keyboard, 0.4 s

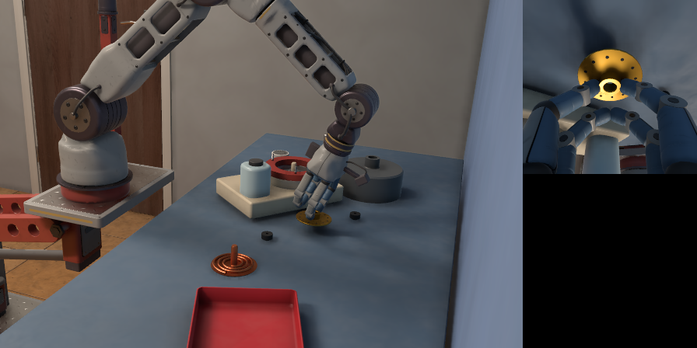R 121 497 1178, -31 94 17, -49 0 -87, 20, tips 19 -17 147, 18 18 146, -18 6 143, -18 -6 143. Camera 551, 1 34 94, 100 -4 0

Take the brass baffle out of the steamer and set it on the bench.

> f24 s1 x15
